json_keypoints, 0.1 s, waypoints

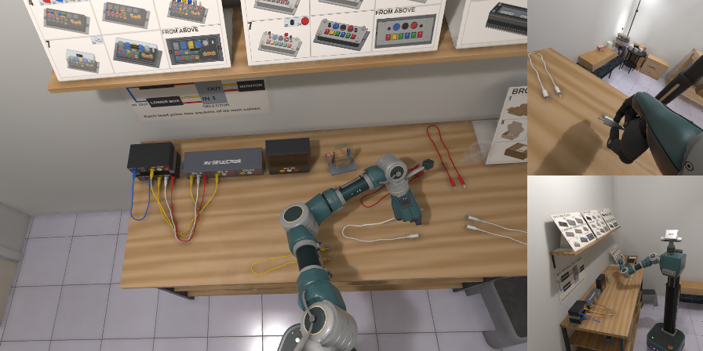R -82 -628 98, -25 -19 -95, -60 80 0, 0, tips 17 35 106, 19 56 108, 6 44 65, -10 41 58, -21 41 53. Base. Camera 106 -123 1276, 25 -34 -91, -90 -41 -10
{"arm": {"points": [-51.5, -605.0, 211.6, -75.8, -635.8, 97.7, -87.9, -619.8, 97.8], "thumb": [17.1, 34.7, 106.0], "index": [18.6, 55.9, 107.9], "middle": [6.1, 43.6, 65.4], "ring": [-9.7, 41.0, 57.9], "little": [-21.5, 40.6, 52.7]}, "base": [0.0, 0.0, 0.000]}

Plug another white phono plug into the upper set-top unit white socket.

{"arm": {"points": [-49.6, -604.1, 232.6, -76.1, -636.7, 119.7, -88.4, -620.5, 119.7], "thumb": [19.1, 42.7, 102.0], "index": [20.6, 47.9, 102.8], "middle": [6.1, 44.6, 63.3], "ring": [-9.8, 41.3, 57.6], "little": [-21.4, 41.3, 51.4]}, "base": [-0.1, 0.3, 0.000]}
